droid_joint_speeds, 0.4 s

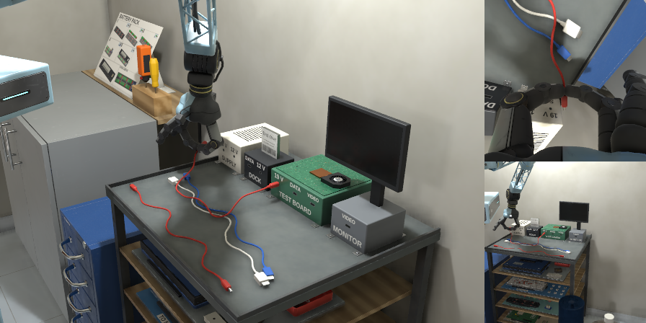R joints -48 69 41 95 -55 33 -63, 174 700 70, -16 10 -98, -99 3 16, 0, tips 0 -13 158, 30 109 169, 0 8 160, -30 108 169. Torso joints 679. Base. Camera 1010 -476 676, -46 79 -41, 86 51 0

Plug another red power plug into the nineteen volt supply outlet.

[-0.21, -0.12, -0.40, 0.17, 0.02, -0.65, 0.94, 1.00, 0.000, 0.006, -0.004, 0.000, 0.007, -0.004, 0.000, -0.006, -0.004, 0.000, 0.005, -0.002, 0.000, 0.000, 0.000, 0.000]
